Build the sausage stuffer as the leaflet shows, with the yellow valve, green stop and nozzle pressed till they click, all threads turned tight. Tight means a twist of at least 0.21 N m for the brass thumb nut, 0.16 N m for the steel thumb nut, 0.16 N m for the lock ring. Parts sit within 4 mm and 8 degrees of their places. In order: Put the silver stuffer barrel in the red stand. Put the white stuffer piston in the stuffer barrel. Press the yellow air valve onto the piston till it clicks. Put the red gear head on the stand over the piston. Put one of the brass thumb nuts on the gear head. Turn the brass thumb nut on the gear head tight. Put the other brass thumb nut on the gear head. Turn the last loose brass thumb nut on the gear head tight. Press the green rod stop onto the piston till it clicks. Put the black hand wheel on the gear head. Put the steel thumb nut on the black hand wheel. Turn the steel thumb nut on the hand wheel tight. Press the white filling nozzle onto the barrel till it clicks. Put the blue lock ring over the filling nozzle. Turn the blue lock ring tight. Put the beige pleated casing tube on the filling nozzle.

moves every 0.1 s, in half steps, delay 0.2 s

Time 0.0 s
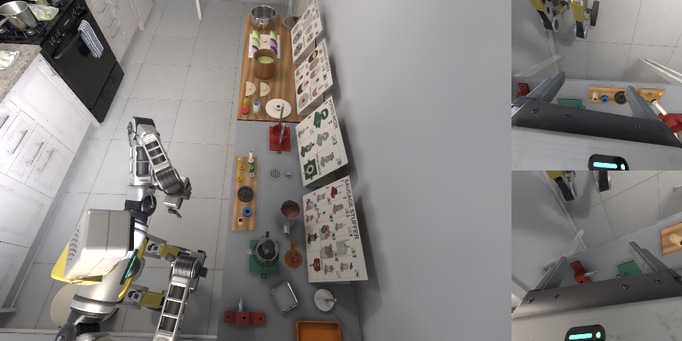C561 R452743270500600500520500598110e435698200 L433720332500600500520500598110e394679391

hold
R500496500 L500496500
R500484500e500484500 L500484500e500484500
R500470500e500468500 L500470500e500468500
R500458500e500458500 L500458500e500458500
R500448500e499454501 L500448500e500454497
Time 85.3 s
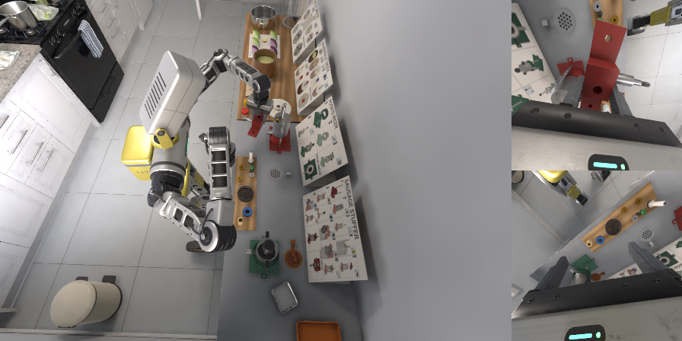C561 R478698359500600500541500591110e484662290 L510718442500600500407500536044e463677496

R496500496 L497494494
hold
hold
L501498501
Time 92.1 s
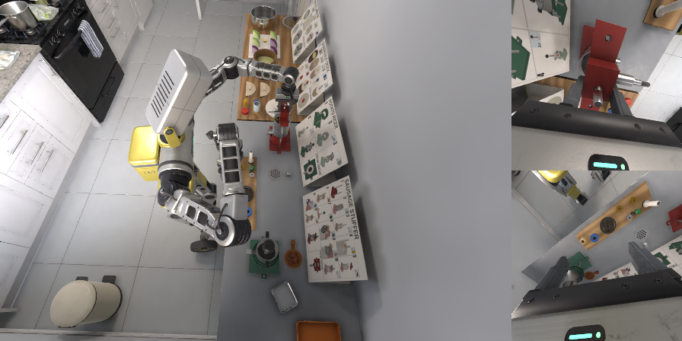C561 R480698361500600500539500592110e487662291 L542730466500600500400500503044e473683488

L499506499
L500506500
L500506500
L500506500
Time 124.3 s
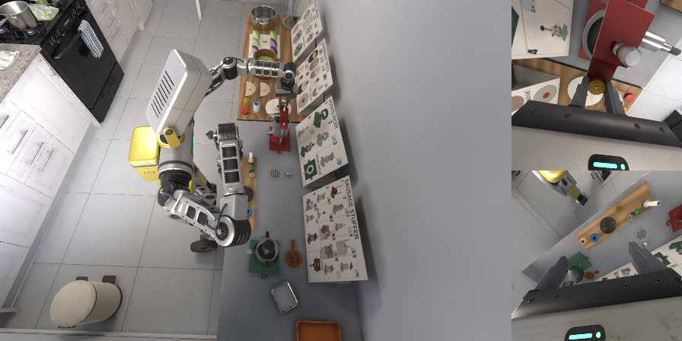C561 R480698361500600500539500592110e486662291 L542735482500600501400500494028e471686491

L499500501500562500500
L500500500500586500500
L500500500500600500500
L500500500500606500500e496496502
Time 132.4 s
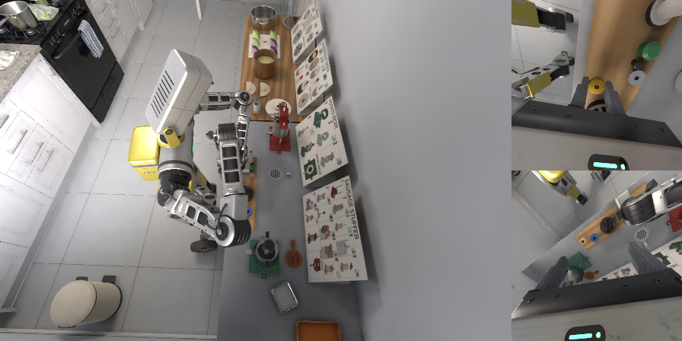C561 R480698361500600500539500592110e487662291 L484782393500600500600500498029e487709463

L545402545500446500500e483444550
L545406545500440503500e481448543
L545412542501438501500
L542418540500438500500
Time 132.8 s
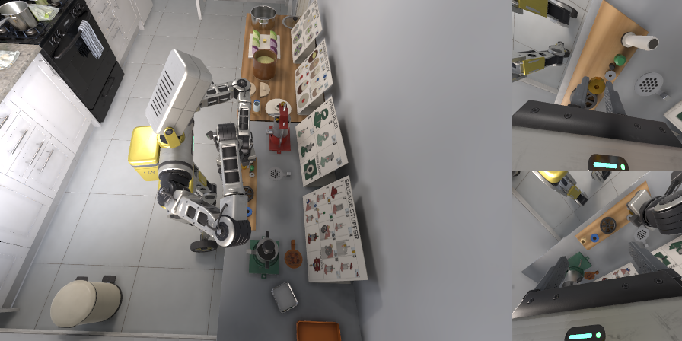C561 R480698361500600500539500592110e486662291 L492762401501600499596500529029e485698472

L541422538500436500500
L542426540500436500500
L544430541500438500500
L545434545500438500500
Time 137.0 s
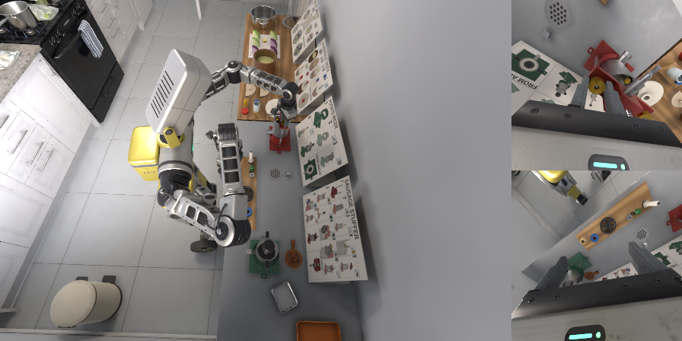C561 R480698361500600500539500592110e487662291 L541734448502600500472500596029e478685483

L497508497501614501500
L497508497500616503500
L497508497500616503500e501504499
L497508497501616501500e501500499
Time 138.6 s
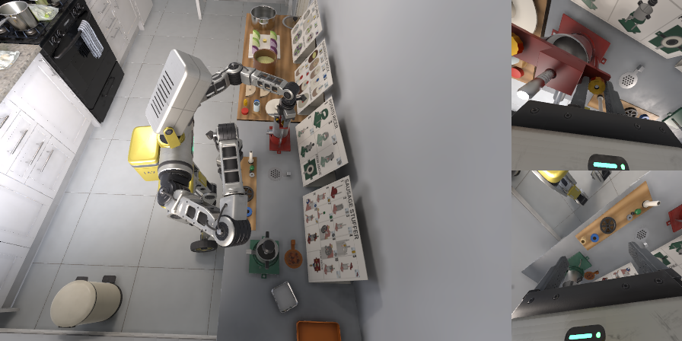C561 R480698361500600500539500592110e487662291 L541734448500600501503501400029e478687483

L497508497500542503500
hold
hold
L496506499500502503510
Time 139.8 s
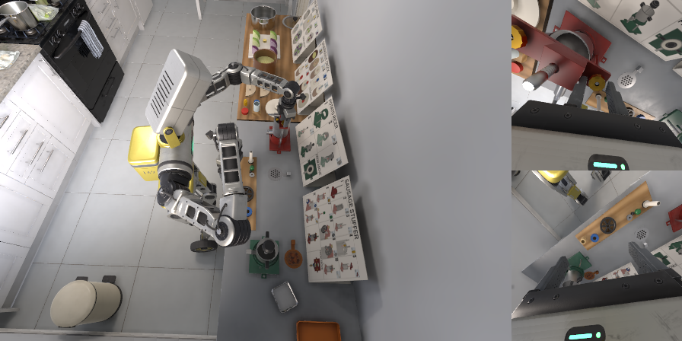C561 R480698361500600500539500592110e487662291 L541733448499600500549500413036e478686483

L500500500500384500500
L500500500499384499500e497494503
L500500500497384500500
L500500500499384501500
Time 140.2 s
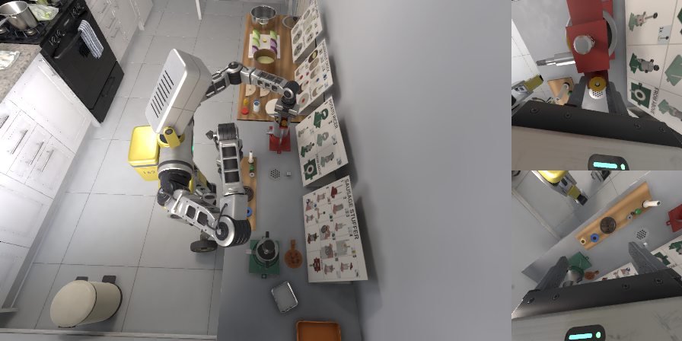C561 R480698361500600500539500592110e487662291 L541733448500600500598500481036e478686483

L500500500500384500500e500494500
L500502500500386500500
L500500500500386500500
L500500500499384501500e501496499
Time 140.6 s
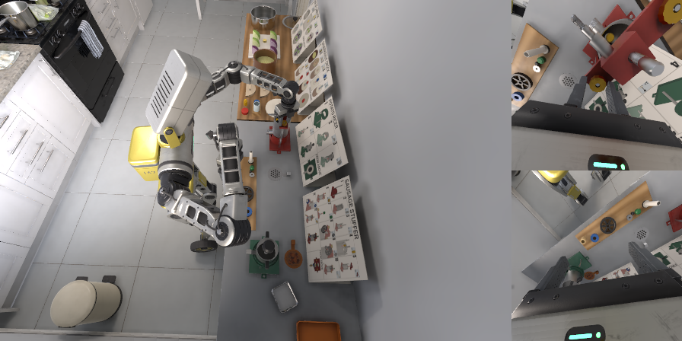C561 R480698361500600500539500592110e486662291 L541733448501600500584500555036e478685483

L500500500500384500500
L500500500500384500500
L500500500499384499500e496490502
L500500500499384499500
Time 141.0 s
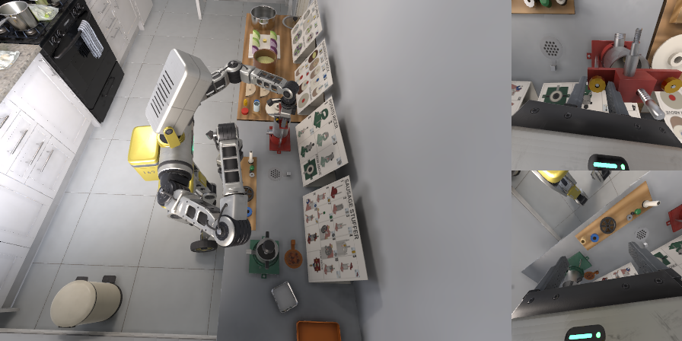C561 R480698361500600500539500592110e487662291 L541733448501600500502500600036e478685483

L500498500500384500500
L500500500499384501500
L500500500497384500500e501494499
L500500500500384500500
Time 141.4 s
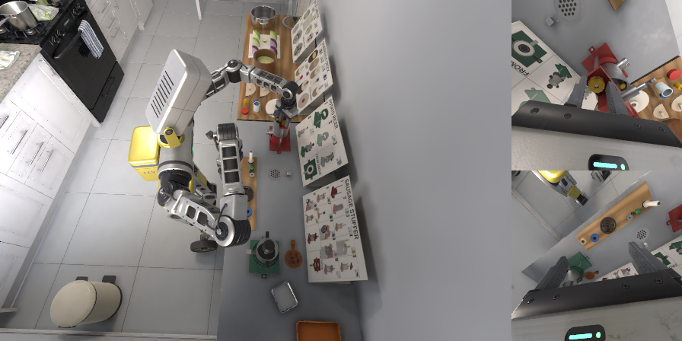C561 R480698361500600500539500592110e486662291 L541733448501600501432500573036e478683483

L500500500500386500500
L500502500500386500500e499492499
L500502500500388500500
L500504500500404500500
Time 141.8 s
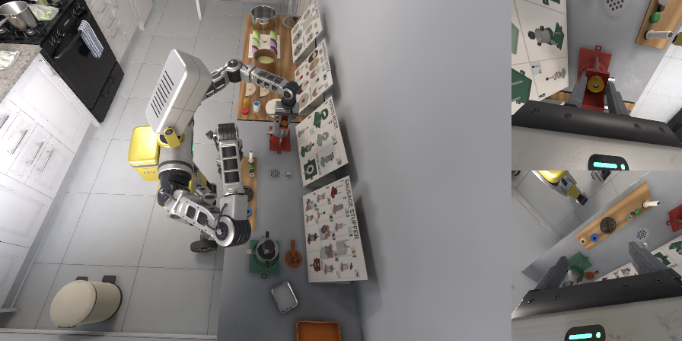C561 R480698361500600500539500592110e487662291 L541733448500600501401500484036e478682482

L500508500500426500500
L500506500500458500500
L500502500500486500500
hold
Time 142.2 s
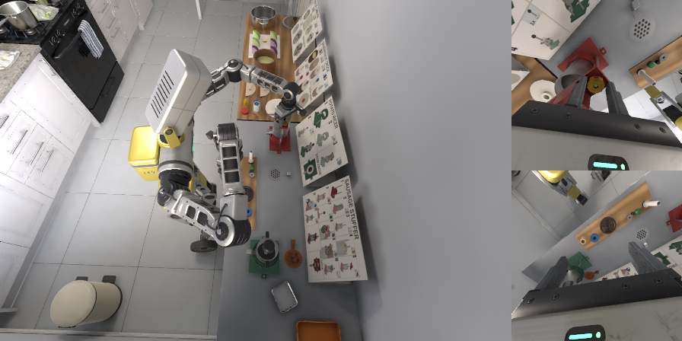C561 R480698361500600500539500592110e487662291 L541734448499600501424500435036e478682482

hold
L500500500500500500464
hold
hold
hold
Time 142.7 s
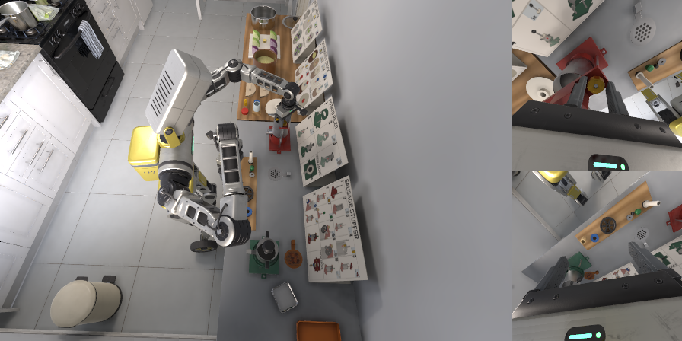C561 R480698361500600500539500592110e487662291 L541734448500600501425501434031e478682482

L497500497500516500500
L497500497500544500500
L497500497500574500500e497500503
L497500497500598500500
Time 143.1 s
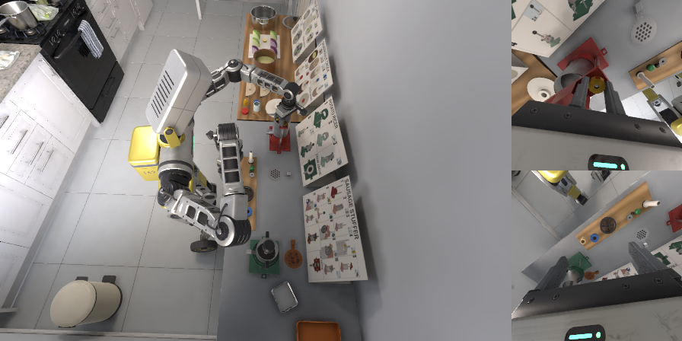C561 R480698361500600500539500592110e487662291 L541734448500600501422501437029e478682482

L497500497500612500500
L497500497500618500500e501504501
L497500497500618500500
L497500497500618500500
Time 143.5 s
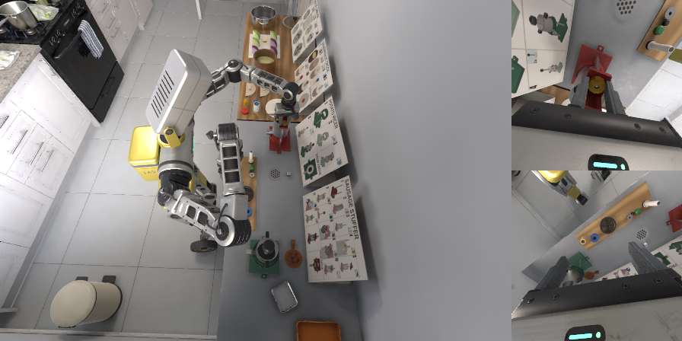C561 R480698361500600500539500592110e487662291 L541734448501600501400501510029e478683483

L497500497500618500500e497502503
L497500497500618500500
L497500497500618500500
L497500497500618500500
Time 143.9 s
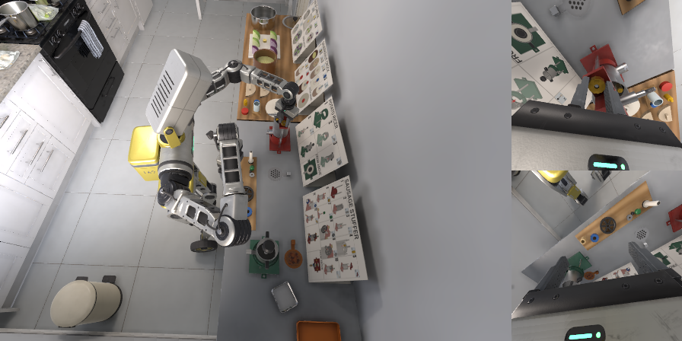C561 R480698361500600500539500592110e487662291 L541734448501600500444500583029e478684483

L496500499501618501500e500500500
L496500499501618501500
L496500499500618500500
L496500499500618500500
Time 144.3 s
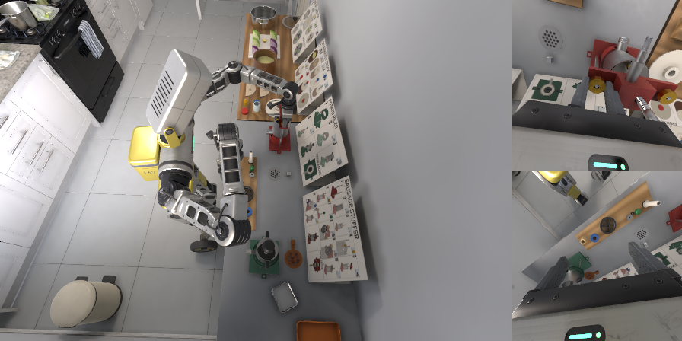C561 R480698361500600500539500592110e486662291 L541734448501600499517500599029e478685483

L496500499503618500500e501500499
L496500499503618500500
L496500499500618500500
L496500499500618500500e500500500
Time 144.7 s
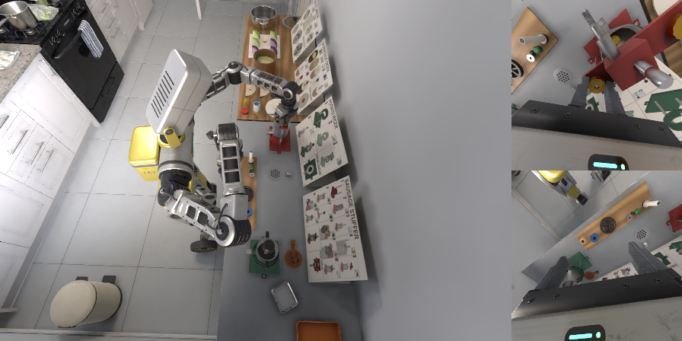C561 R480698361500600500539500592110e487662291 L541734448500600499591500541029e478686483

L497500500500618500500
L497500500501616499500
L497500500501616499500
L497500500500618500500e501498499
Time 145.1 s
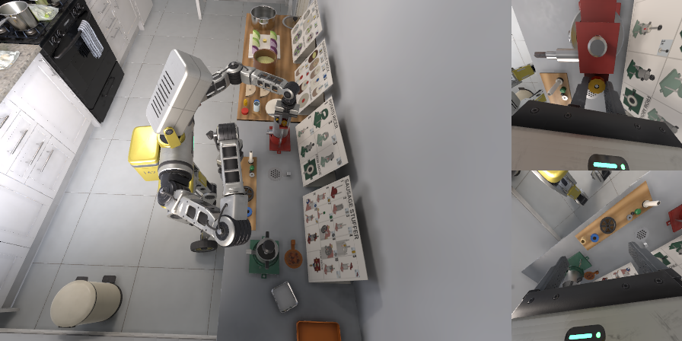C561 R480698361500600500539500592110e487662291 L541734448500600499594500466029e478686483

L499500499500618500500
L499500499500618500500
L499500499500608500500
L499500499500588500500e500500500
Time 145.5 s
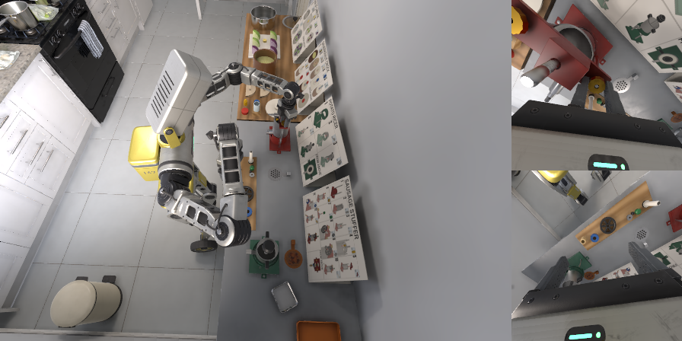C561 R480698361500600500539500592110e487662291 L541734448499600500535500406029e478687483

L499500499501558499500
L499500499501528499500
hold
hold
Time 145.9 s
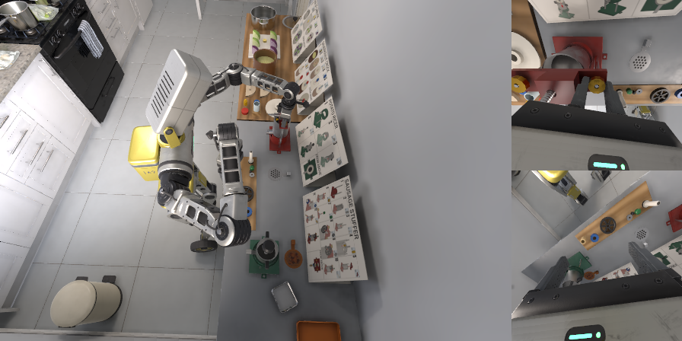C561 R480698361500600500539500592110e487662291 L541734448500600500472500404029e478687483

L499500499501500501510
L499500499501500501507
hold
hold
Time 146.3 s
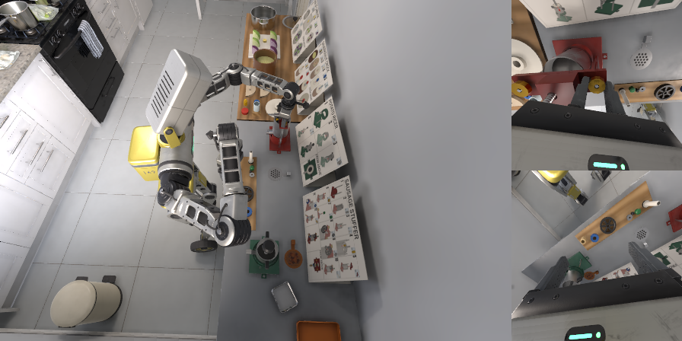C561 R480698361500600500539500592110e487662291 L541734448500600500468500405031e478687483

L500500503500494500500
L500496503500470500500
L500492503500442500500
L497492503500414500500e500490500
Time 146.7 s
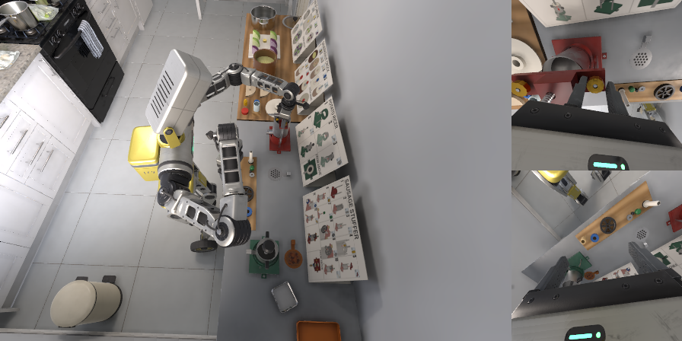C561 R480698360500600500539500592110e487662291 L541734448499600501469500405035e479687482

L500498500500396500500e496492502
L501500499500388500500
L500500500500386500500
L500500500500386500500e499496501
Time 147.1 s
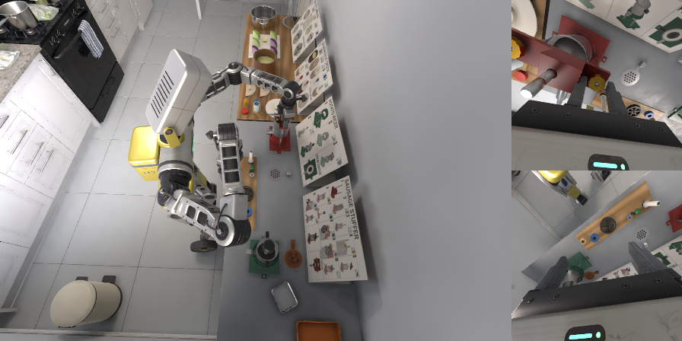C561 R480698361500600500539500592110e487662291 L541733448499600500528500404036e478686483

L500500500500386500500
L500500500499386499500
L500502500499386499500e496496504
L500500500499386501500
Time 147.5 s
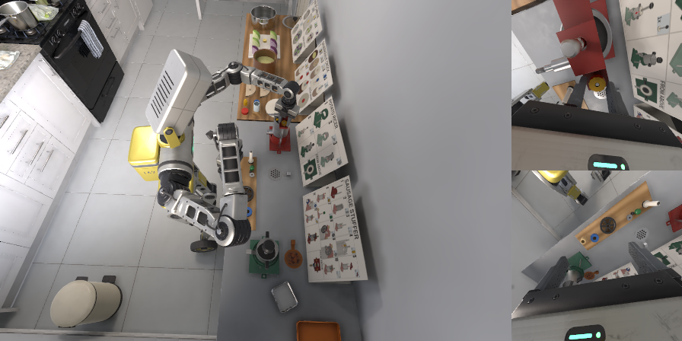C561 R480698361500600500539500592110e487662291 L541733448500600500591500458036e478686483

L500498500499386501500
L499500499500386500500e500494500
L500500500500386500500
L500498500500388500500
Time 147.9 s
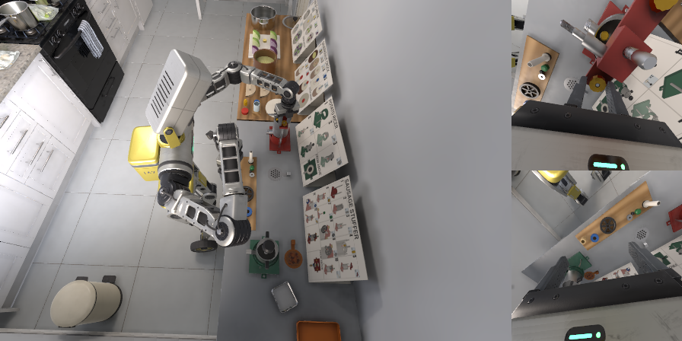C561 R480698361500600500539500592110e487662291 L541733448501600499586500551036e478685483

L500500500500388500500e496496502
L500502500499386499500
L500500500499386499500
L500500500499386501500e499492499
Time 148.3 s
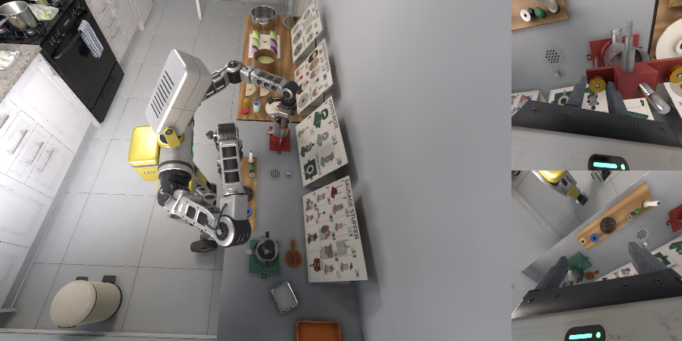C561 R480698361500600500539500592110e487662291 L541733448501600500529500596036e478684483

L500500500499386501500
L500500500500386500500
L500500500500386500500
L500500500499386499500e501494499
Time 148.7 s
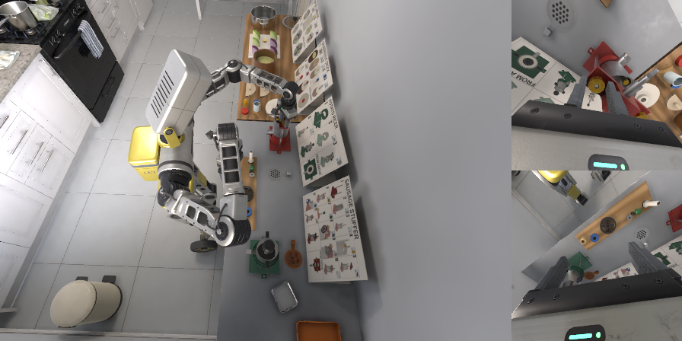C561 R480698361500600500539500592110e487662291 L541733448501600501437500578036e478683483

L500500500499390499500
L500504500500406500500
L500510500500426500500e503498497
L500508500500458500500
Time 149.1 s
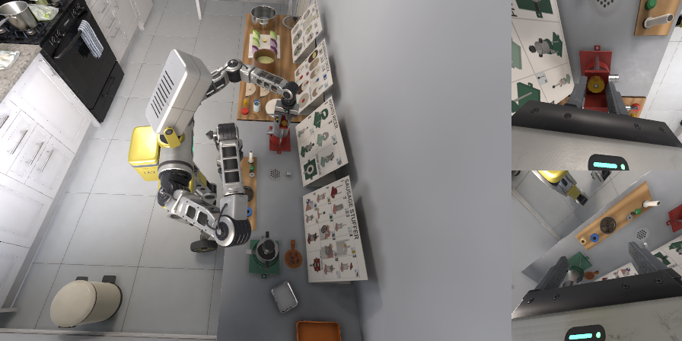C561 R480698361500600500539500592110e487662291 L541733448501600501401501515036e478682483

hold
hold
L500500500500500500464
hold
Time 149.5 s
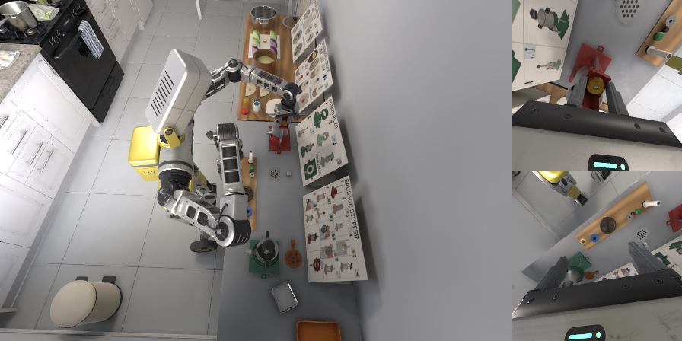C561 R480698361500600500539500592110e487662291 L541735448500600501402501480036e478682482

hold
hold
L499500499499506501500
L497500500499530501500
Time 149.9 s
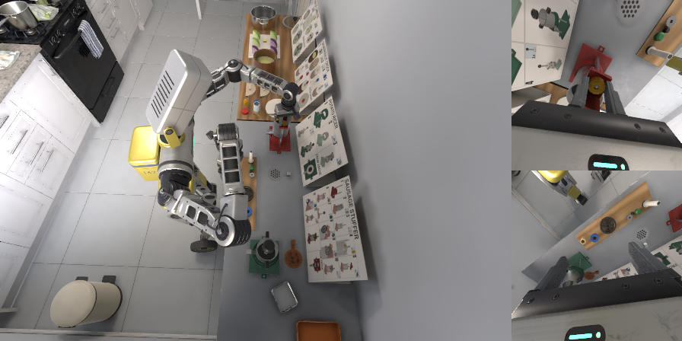C561 R480698361500600500539500592110e487662291 L541735448501600501402501480029e478682482

L497500500500558500500
L497500500501586501500
L499500499501606501500e501502499
L499500499500612500500
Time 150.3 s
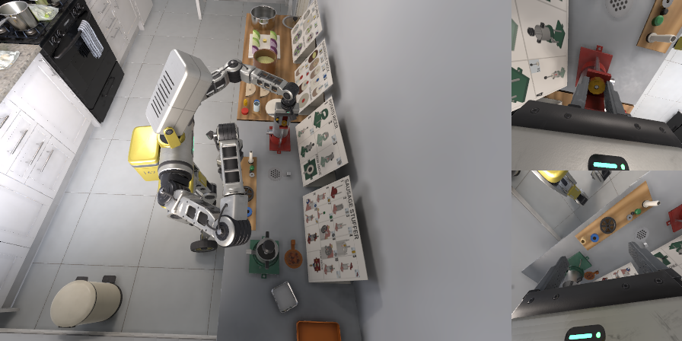C561 R480698361500600500539500592110e487662291 L541735448501600501400501510029e478683483

L499500499500614500500
L499500499500614500500e497500503
L499500499500614500500
L499500499501614501500
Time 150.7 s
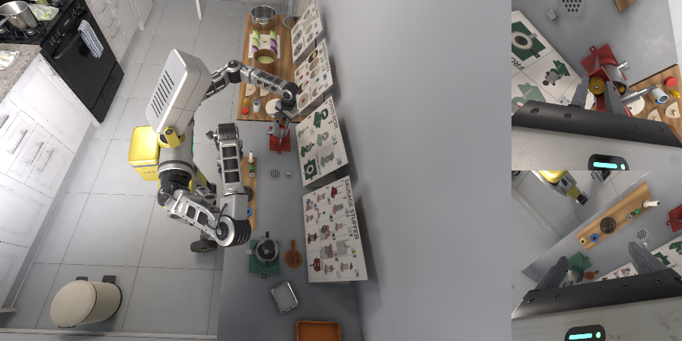C561 R480698361500600500539500592110e487662291 L541735448501600500441500581029e478684483

L499500499501614501500
L499500499500614500500e499502501
L499500499500614500500
L499500499500614500500
